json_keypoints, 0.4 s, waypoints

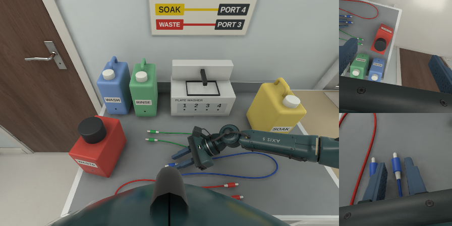R 371 -25 29, -14 81 -57, 99 16 -1, 28. L 207 286 616, 0 0 -100, 0 100 0, 110. Base. Head 0 48. Camera 108 0 581, 67 0 -74, 0 -100 0
{"right": {"points": [387.7, -122.4, 97.7, 347.6, -29.0, 29.5, 394.9, -21.2, 29.2]}, "left": {"points": [206.5, 286.8, 736.0, 206.6, 351.4, 615.8, 206.5, 221.4, 616.2]}, "base": [0.0, 0.0, 0.000], "head": [-0.001, 0.838]}

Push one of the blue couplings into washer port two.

{"right": {"points": [386.0, -113.0, 83.8, 346.3, -19.6, 15.5, 393.6, -11.9, 15.3]}, "left": {"points": [206.4, 286.5, 736.1, 206.5, 351.1, 615.9, 206.3, 221.1, 616.3]}}
